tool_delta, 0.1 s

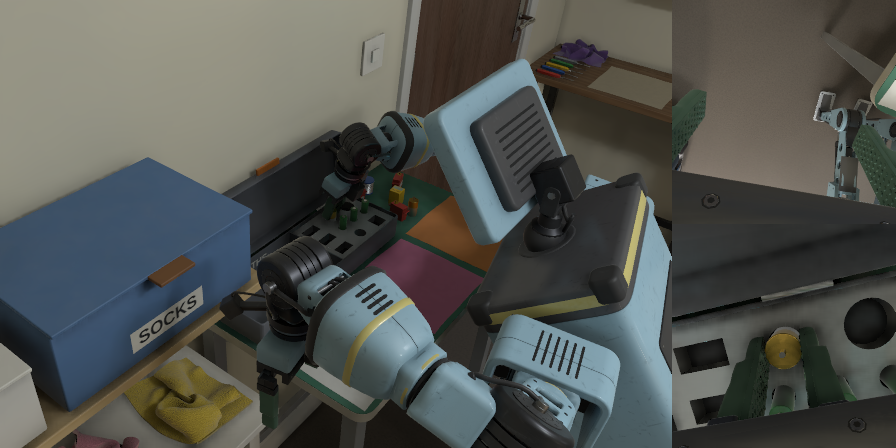R 40 891 1282, -24 95 18, 60 0 80, 24. L -20 734 624, 0 100 0, 44 0 90, 110. Base. Camera 966, 3 59 81, 100 -6 0

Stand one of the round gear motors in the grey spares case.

R500500500500500500514 L500500500 B500500500
